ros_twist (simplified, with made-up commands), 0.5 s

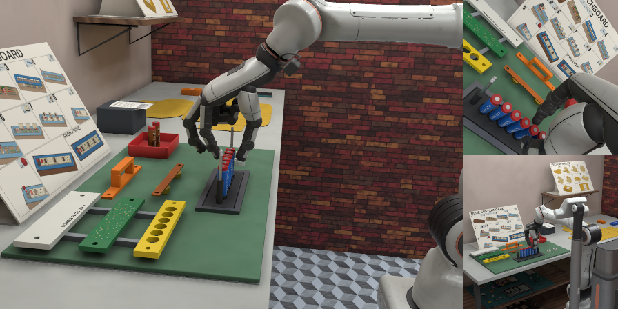R 543 -21 86, -3 -17 -99, 100 0 -3, 46, tips 34 40 176, 30 88 178, 6 127 178, -14 57 94, -30 56 84. Base. Camera 439 895 368, 10 -95 -30, -99 -12 4

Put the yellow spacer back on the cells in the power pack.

twist: {linear: {x: 0.000, y: 0.000, z: 0.023}, angular: {x: 0.00, y: 0.00, z: 0.00}}
gripper: {position: 0.055}
thumb: {thumb_x: -0.020, thumb_y: -0.017, thumb_z: 0.000}
index: {index_x: 0.007, index_y: 0.021, index_z: 0.000}
middle: {middle_x: 0.006, middle_y: -0.017, middle_z: 0.000}
ring: {ring_x: 0.000, ring_y: 0.000, ring_z: 0.000}
little: {little_x: 0.000, little_y: 0.000, little_z: 0.000}
cmd_vel: {linear: {x: 0.000, y: 0.000}, angular: {z: 0.000}}
